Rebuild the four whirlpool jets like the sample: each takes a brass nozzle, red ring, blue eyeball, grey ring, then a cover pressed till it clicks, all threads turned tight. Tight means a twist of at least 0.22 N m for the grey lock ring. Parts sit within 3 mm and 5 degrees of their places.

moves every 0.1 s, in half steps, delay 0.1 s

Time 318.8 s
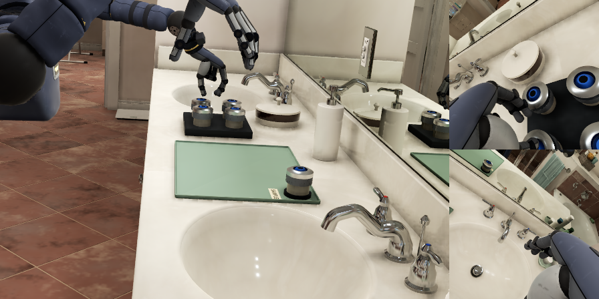C518 R499543505500600500600500498096t515488623i521606624m504606625r487607622l472604602e433544459 L502601715500600500410500456031t515475624i524430625m507430625r490460563l479460557e402545731

hold
L498500502
hold
L504498499
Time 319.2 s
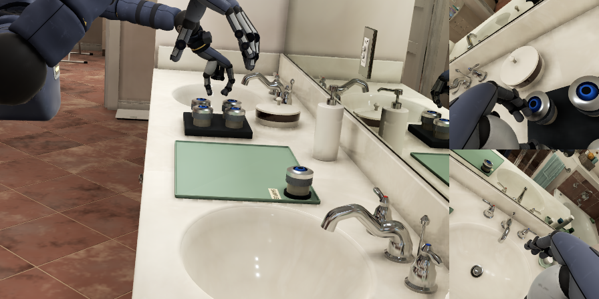C518 R499543505500600500600500498096t515488623i521606624m504606625r487607622l472604602e433544459 L505600716500600500410500457032t515477624i524429625m507430625r490460566l478460559e406544730

L516496500
L528496502500502500500
L540498504500504500500
L544502504500506500500
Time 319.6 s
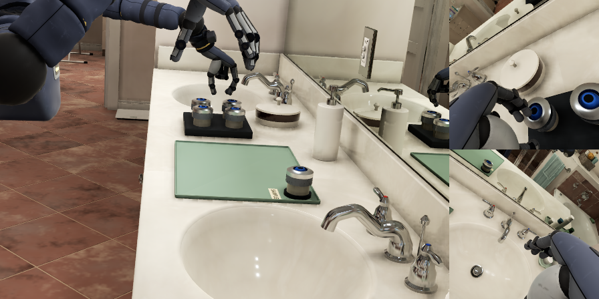C518 R499543505500600500600500498096t515488623i521606624m504606625r487607622l472604602e433544459 L509600716500600500409500458032t515477624i524430625m507430625r490460566l478460559e409544730

L536506503
L524506503500502498500
L510504501500502498500
hold
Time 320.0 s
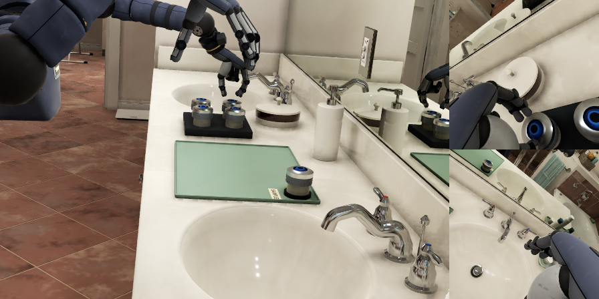C518 R499543505500600500600500498096t515488623i521606624m504606625r487607622l472604602e433544459 L516601717500600500408500460032t515477624i524429625m507430625r490460566l478460559e416544728

L498500500
hold
L500504500
L502516500
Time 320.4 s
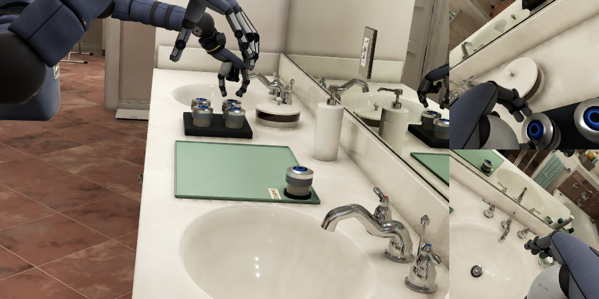C518 R499543505500600500600500498096t515488623i521606624m504606625r487607622l472604602e433544459 L516601716501600500408500460032t515477624i524429625m507430625r490460566l478460559e416544728

L502522500500500502500
L500520498
L500516498
L498518498m500499501
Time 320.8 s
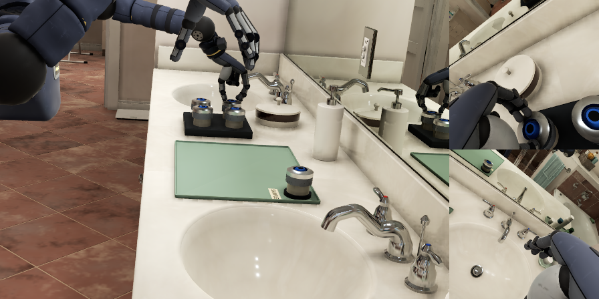C518 R499543505500600500600500498096t515488623i521606624m504606625r487607622l472604602e433544459 L517604716500600500408500460032t515477624i524429625m507430624r490460566l478460559e416545728

L498522500
L498528500500500502500t501497500
L498528500t501493499i500502500m500501501r500500498l500500498
L498528500m500501501r500500497
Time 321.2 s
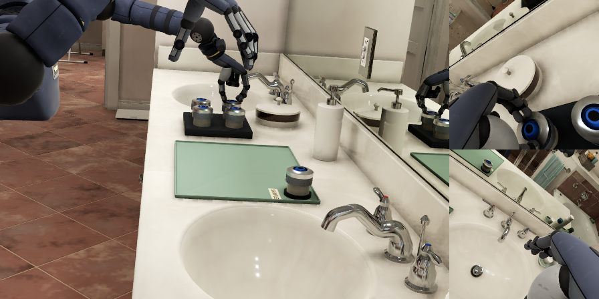C518 R499543505500600500600500498096t515488623i521606624m504606625r487607622l472604602e433544459 L517605716502600501408502460033t514478624i524430625m506430623r490460566l478460559e416545728

Ll501500497
Lr500500497
Lr500500497l501499498
L498520500t501494499i500499500m500499501
L498502500t501504501i500492501m500492503r500500501l500500501
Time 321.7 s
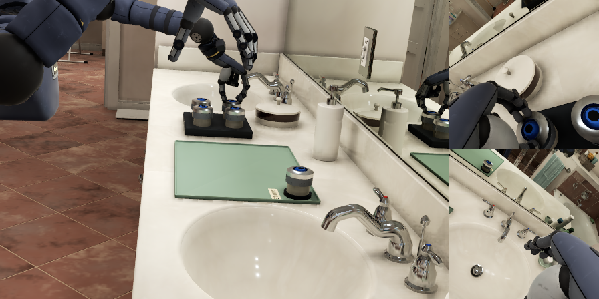C518 R499543505500600500600500498096t515488623i521606624m504606625r487607622l472604602e433544459 L517605716502600501408502460032t514477624i524430625m506430623r490460562l479460556e416545728

L498478500t501516501i500482501m500482503r500499503l500501503e498486500
L498452500t501522500i500480500m500479501r500500504l500501504e498478500
L487432492m500485500
L470424482t500509499r499500502
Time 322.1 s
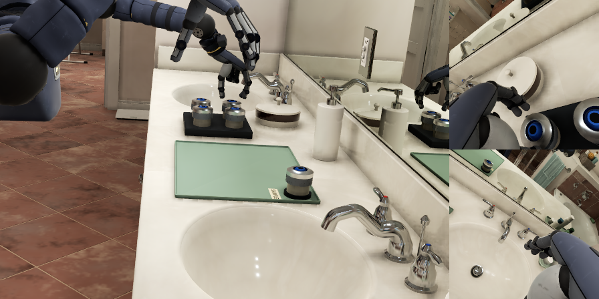C518 R500543505500600500600500498096t515488623i521606624m504606625r487607622l472604602e433545459 L517600717500600500408500460060t515489625i524414626m506415626r491460564l479461558e416543728

L451424475m500498500
L436430467r500500501
L425440461
L421450459
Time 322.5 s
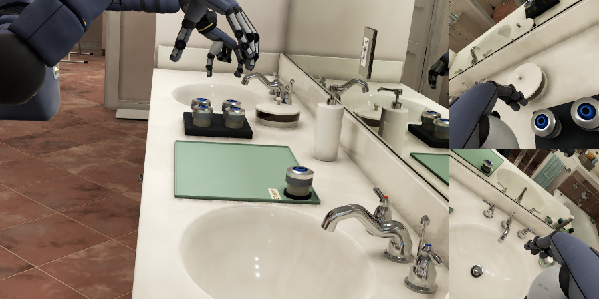C518 R499543505500600500600500498096t515488623i521606624m504606625r487607622l472604602e433544459 L507584711500600500408500460075t515498624i524408625m506408625r490460566l479461559e408540730

L429462462
L444476470
L464488481
L485496492
